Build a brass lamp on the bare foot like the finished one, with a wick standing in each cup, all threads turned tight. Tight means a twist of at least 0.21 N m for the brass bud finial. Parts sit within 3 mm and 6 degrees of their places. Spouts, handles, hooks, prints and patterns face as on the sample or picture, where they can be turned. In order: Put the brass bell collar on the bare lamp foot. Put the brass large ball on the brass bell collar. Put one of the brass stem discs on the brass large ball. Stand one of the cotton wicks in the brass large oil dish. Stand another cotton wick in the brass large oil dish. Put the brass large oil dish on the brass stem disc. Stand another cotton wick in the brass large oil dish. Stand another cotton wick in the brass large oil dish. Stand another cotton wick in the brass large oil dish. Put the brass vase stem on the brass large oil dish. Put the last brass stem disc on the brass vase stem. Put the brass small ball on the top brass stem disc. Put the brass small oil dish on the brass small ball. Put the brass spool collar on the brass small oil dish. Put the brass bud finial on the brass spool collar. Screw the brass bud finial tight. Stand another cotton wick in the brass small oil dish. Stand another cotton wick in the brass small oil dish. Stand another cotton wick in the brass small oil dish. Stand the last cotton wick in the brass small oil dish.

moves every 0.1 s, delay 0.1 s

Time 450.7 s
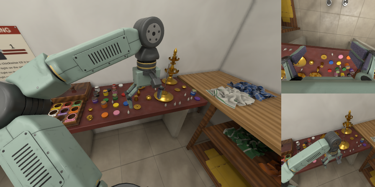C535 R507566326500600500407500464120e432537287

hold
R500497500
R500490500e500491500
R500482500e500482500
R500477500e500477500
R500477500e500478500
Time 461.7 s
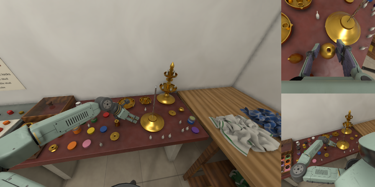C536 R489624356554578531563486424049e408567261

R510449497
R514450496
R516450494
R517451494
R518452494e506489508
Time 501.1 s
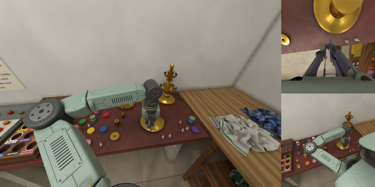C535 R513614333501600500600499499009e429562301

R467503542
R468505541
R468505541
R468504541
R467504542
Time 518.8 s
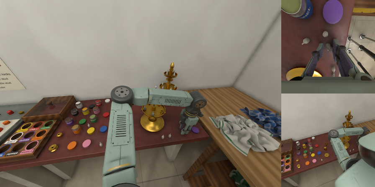C535 R571637340500600500517500401024e482567331

hold
hold
R500498500
R500490500
R500480500
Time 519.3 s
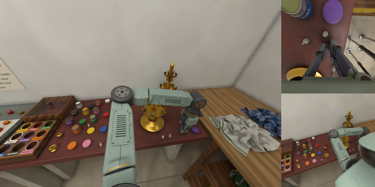C535 R571636340500600500517500401010e482567331

R499467501
R498456502
R492453505499501500500
R485457510499502500500
R477463518500503500500
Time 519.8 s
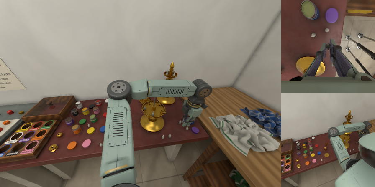C535 R570618341500600500516500401010e480558329

R470470523500504501500
R466475525500505501500
R465478526500505500500
R464479527500504500500
R464479527500504501500
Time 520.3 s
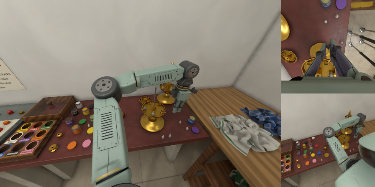C535 R554601353500600500508500400010e469553324

R465480526500505501500
R467483524500505500500
R474497519500503500500
R482511514501502501500
R491516507
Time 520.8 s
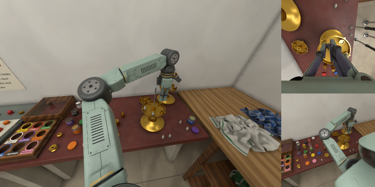C535 R536592366501600499500499400010e460552321

R498514501
R500509500500500500500
R500505501
hold
hold
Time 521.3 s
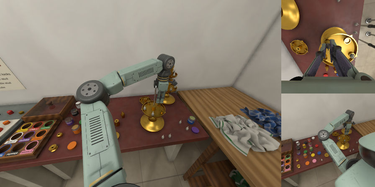C535 R533599368500600500499500400010e458555321

hold
R500503501
R500506501
R500508501
R500507501
R500506500
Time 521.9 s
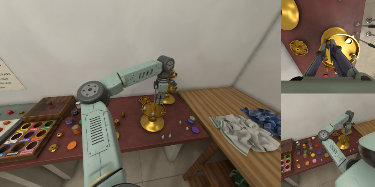C535 R533601369500600500499500400010e458556321

R500505500500500500510
R500503500
hold
hold
hold
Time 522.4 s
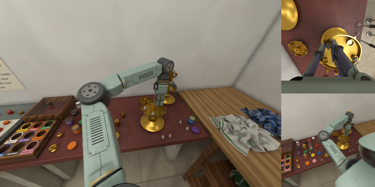C535 R533603369500600500499500400020e458557321

hold
R506494500
R515489500
R530491497500501500500
R542496493500503500509
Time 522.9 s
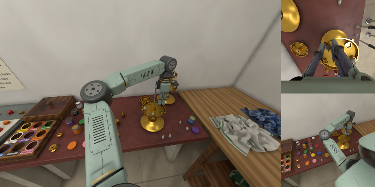C535 R538600369500600500499500400020e461556322

R545505485500506500500
R540512477500509500500
R538515473500511500500
R538515472500511500500
R539516471500511499500
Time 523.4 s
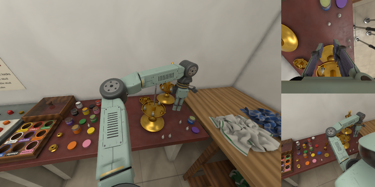C535 R561605358499600500484500401029e476556327

R538517472500511499500
R534521476500510500500
R529527479500509500500e523517507
R519532486500506499500e513520506
R510535493
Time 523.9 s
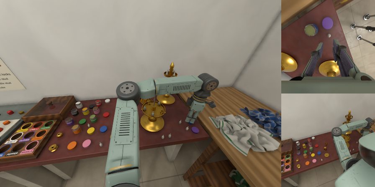C535 R579617344499600500466500406029e489562331

R503527497
R501517499
R500509500500500500500
R500504500
hold
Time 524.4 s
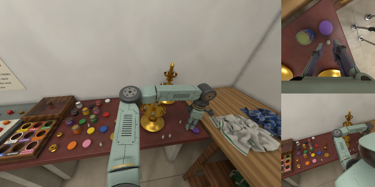C535 R581628343500600500465500406029e491568332

hold
hold
R499508500
R499516500
R499518500
R500516500
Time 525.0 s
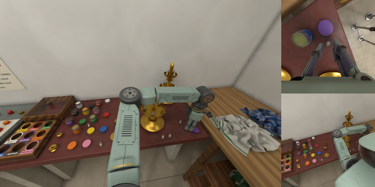C536 R580632343500600500465500406029e491570333

R500512500
R500508500
hold
R500501500
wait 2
R500500500500500500480
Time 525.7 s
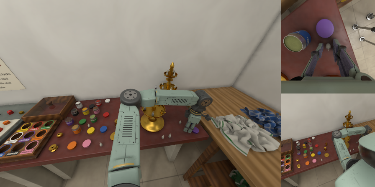C535 R580637343500600500465500406029e490573333

hold
hold
hold
hold
hold
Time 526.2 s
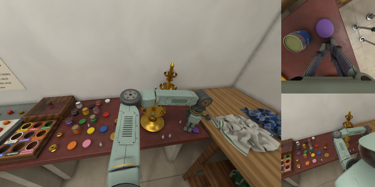C535 R580637343500600500465500406012e490573333

R500498500
R500489500
R500477500
R499462501
R497453502
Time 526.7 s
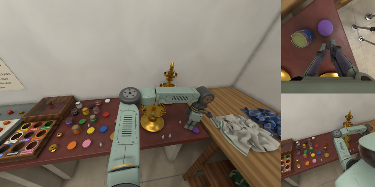C535 R580630343500600500465500406010e490570333

R491451507
R483454514
R475461521
R469468526
R466473528
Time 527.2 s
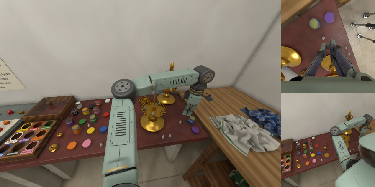C535 R571605350500600500465500406010e485558330

R463473530
R463474528
R462476527
R461478526
R458479525
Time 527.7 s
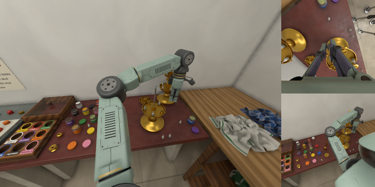C535 R551591366500600500465500406010e474553326

R455482521
R453488516
R451499507
R453511498
R464523494
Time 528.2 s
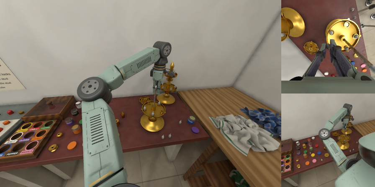C535 R525586374500600500465500406010e461552321

R478529494
R490526496e487507495
R497518498e494497495
R500510499e498496497
R500505500
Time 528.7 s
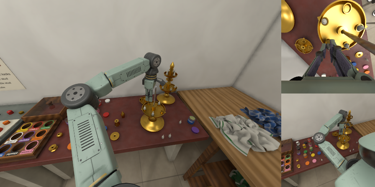C535 R517598372500600500465500406010e449556316

hold
hold
hold
R501503500
R501506500
R501507500
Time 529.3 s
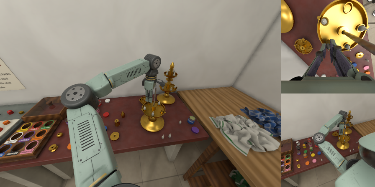C535 R517599372500600500465500406010e448556316

R500507500
R500506500
R500505500500500500510
R500503500
hold
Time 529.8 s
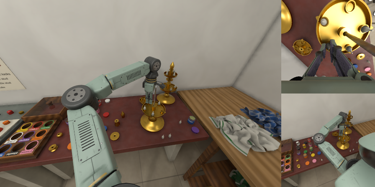C535 R517603372500600500465500406014e448558316

hold
hold
hold
R500489500
R500477501
R503469501
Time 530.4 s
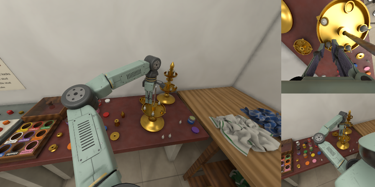C536 R517599372500600500465500406020e448557316

R508469503500500500509
R522482509
R536497515500499500500
R545505518
R548507517500499500500
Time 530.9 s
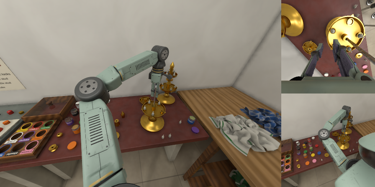C536 R529590377500600500466500406029e459551320

R549510512500498500500
R549513504501497500500
R542517487501496500500
R529519471501496500500
R515519460501496499500
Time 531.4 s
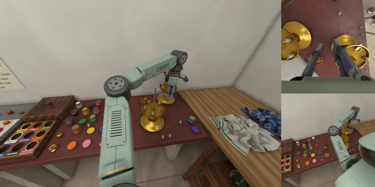C536 R553597376499600500471499404029e480553327

R502517454500496499500
R494517450499497499500
R490516450499497500500
R488515452499497500500
R487516451499497500500
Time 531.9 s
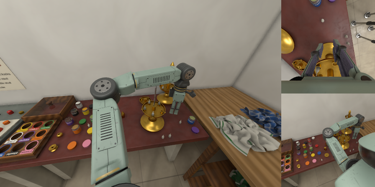C535 R553606351500600501477500403029e468554325

R488520454499497500500
R491525462499497500500
R494532474
R496535485
R498528494
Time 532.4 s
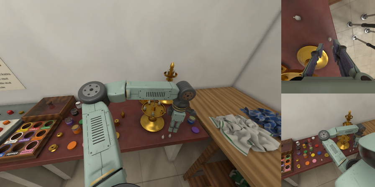C535 R548620331500600500481500402029e459557321

R499518498
R499510500
R500505500
hold
R500500500
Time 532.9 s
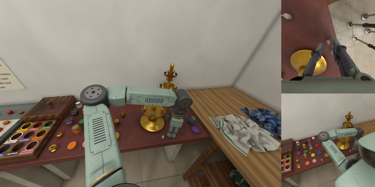C536 R548628330500600500481500402029e458561322

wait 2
R500508500
R500516500
R500518499
R500515500
R500511500
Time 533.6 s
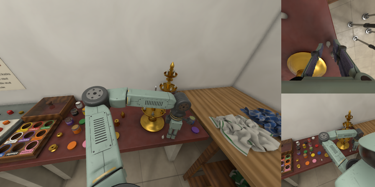C536 R548633330500600500481500402029e458563323

R500508500
hold
hold
hold
R500500500500499500480
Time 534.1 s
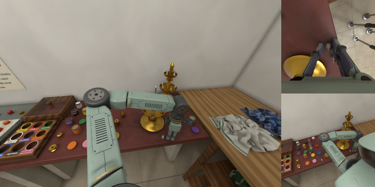C535 R548637330500600500481500402029e458565324

hold
hold
hold
hold
hold
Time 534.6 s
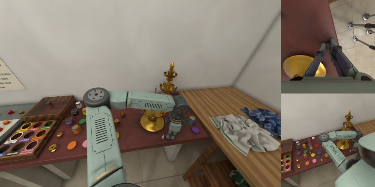C535 R548637330500600500482500402012e458565324

R500494500
R500484500500500500497
R500471500
R500459501
R500450504500498500500
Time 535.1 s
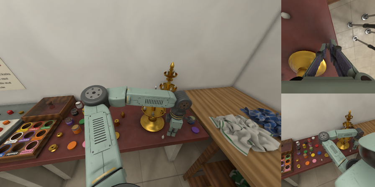C536 R548627330500600500482500402010e458562323

R500450509500494500500
R500454516500489500496
R499458522500485500508
R497464525500484500500
R494469527500484500490
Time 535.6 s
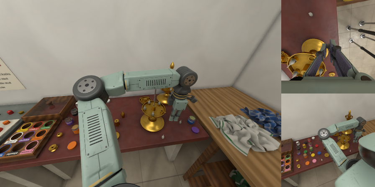C535 R547602338500600500500500400009e459549319

R486480527500487500509
R474494525500493500500
R472505520501497501500
R481510512
R491510505
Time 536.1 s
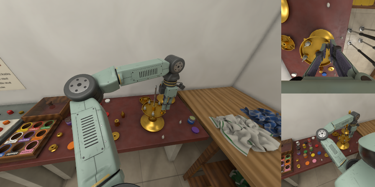C536 R537596351500600500517500401010e455547316

R496506502500500500500
hold
R500501500
hold
R500500500
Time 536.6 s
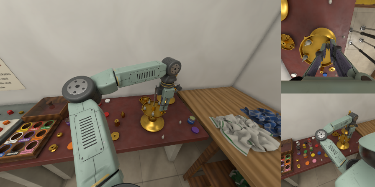C535 R535598352500600500517500401010e453548315

hold
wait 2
R500504500
R499507500
R499508500
R500507500
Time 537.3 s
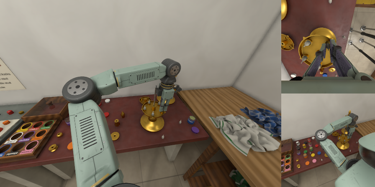C535 R535600352500600500517500401010e453549315

R500506501
R500505501500500500510
R500503500
hold
hold
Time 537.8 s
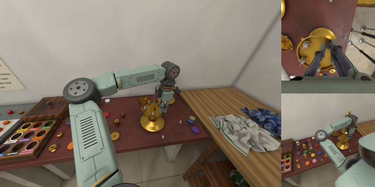C535 R535603352500600500517500401017e453550316

hold
hold
R500488500
R501475499
R504468498500499499500
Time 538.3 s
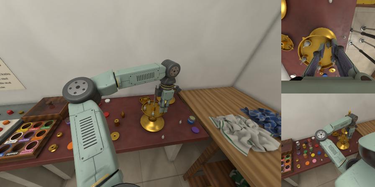C536 R535599352500600500517500401020e453549315

R507469495500498498533
R511480487500495495500
R510493477500492493500e489510499
R491500472501490491500e467524491
R469501473501489489500e449525475
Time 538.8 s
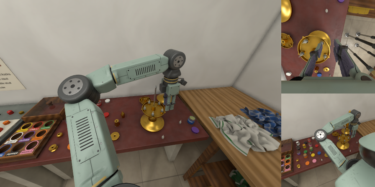C535 R539589344508600501525499403039e452547314

R454501480502488489500e442524462
R449503490502488489500e445521453
R448508501502488490500e450523450
R449513507502489491500
R449516511502489491500
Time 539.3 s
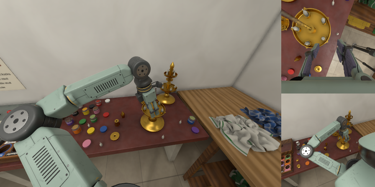C535 R513591338527596510546496411053e424560293

R451517513503489491500
R451518514504489492500
R452518514504489492500
R451519515505489492500
R452519514505489492500
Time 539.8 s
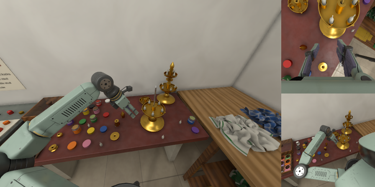C535 R486601346541588523563492423053e409580269

R453520513505489493500
R456522513505490494500
R465529510504492495500
R477534507503494497500
R488529504502497499500
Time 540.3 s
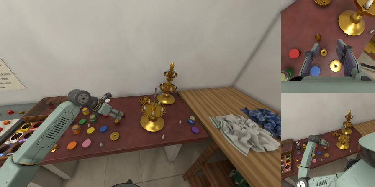C535 R463615352546580538574489434053e407599252

R496519501501499500500
R500511500
R500505500
hold
R500500500
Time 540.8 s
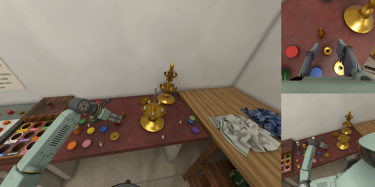C535 R461623353546579540575490435053e408606248

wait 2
R500511499
R500522499
R500526499
R500525500
R501519500
